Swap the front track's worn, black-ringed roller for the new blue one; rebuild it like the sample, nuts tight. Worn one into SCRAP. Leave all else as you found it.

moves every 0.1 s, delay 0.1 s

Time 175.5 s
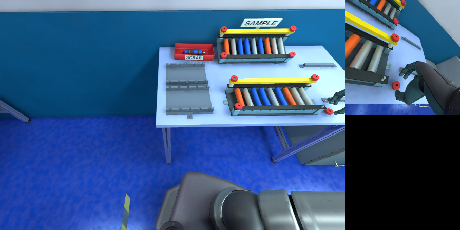C558 R676634339501600500533500594042t515519624i524575625m506575625r490540566l478539560e617562243

R500516499500501501500
R499518499
R499517499
R499511499
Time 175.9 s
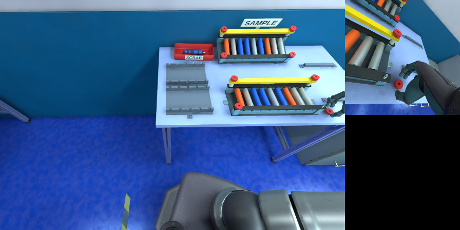C558 R676640338500600500534500594042t515519624i524575625m506575625r490540566l478539560e619564243

R499506499
hold
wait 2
Rt500511500i500488500m500489500
hold
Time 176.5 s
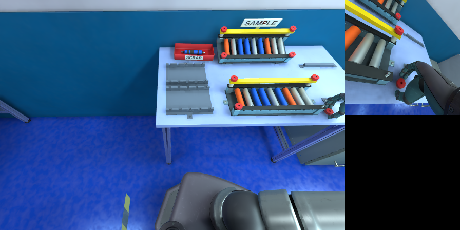C558 R676641338500600500534500594042t515519624i524575625m506575625r490540566l478539560e619564243

Rt500504500i500495500m501496500
Rt500504499i500499499m500499499r500500499l501501499
Rt501506499i499499499m500499499r500500497l501500497
Ri499497499m500497499
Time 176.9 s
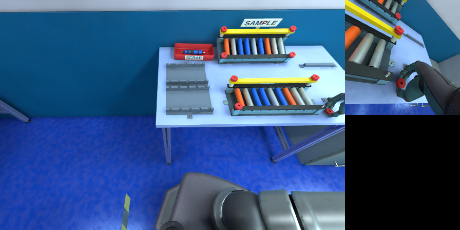C558 R676641338499600500534500594026t515526624i524567625m506568625r490540566l479539559e619564243

R499498499r500500497l501500497
R499496500i500496500r500500497l500500497
R499491500t500505499
R499484500m500497500r500500497l500501498
